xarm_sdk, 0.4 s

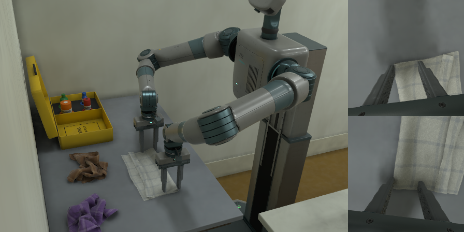R 494 -179 27, 0 0 -100, 100 0 0, 52. L 494 110 25, 0 0 -100, 100 0 0, 52. Base. Camera 973 1223 1045, -34 -80 -49, -93 37 4
right.set_servo_cartesian([494.1, -179.2, 26.5, -179.8, 0.2, 89.7])
right.set_gripper_position(348)
left.set_servo_cartesian([494.4, 110.4, 25.1, 179.9, -0.1, 89.8])
left.set_gripper_position(349)
base.move(0.0, 0.0, 0.0)

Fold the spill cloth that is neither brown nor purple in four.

right.set_servo_cartesian([494.2, -179.5, 20.9, -179.8, 0.2, 89.8])
left.set_servo_cartesian([493.8, 110.5, 18.9, 179.9, -0.1, 89.8])
